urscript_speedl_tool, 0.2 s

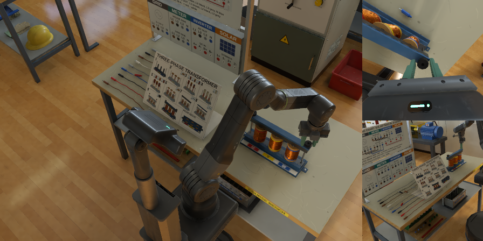R 474 1247 877, -1 100 0, 99 1 -12, 37. Base. Camera 1437, -4 77 63, 100 5 0

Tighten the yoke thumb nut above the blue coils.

speedl(in_tool([-0.003, -0.002, -0.001, -0.03, 0.02, -1.81]), a=5)
rq_move(170)
set_base([0.000, 0.000, 0.00])
